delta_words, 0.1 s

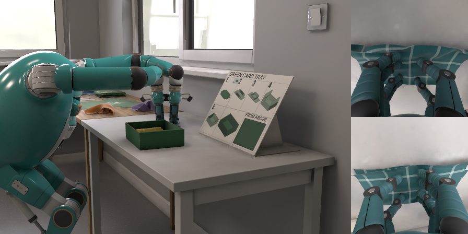R -74 347 1879, 8 100 1, -2 0 100, 29, tips 0 -24 145, 12 22 146, -12 23 146. L -12 348 1880, -6 100 1, 1 1 -100, 30, tips 0 24 145, 12 -23 146, -12 -23 147. Base. Camera 365, 0 17 99, 100 1 0

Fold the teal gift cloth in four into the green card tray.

R down 4 near 1 tipaway 1 open 1t500499500i500504502m500500500 L down 4 tipaway 2 tipleft 1 open 1t500500500i500499501m500501499 B500500500
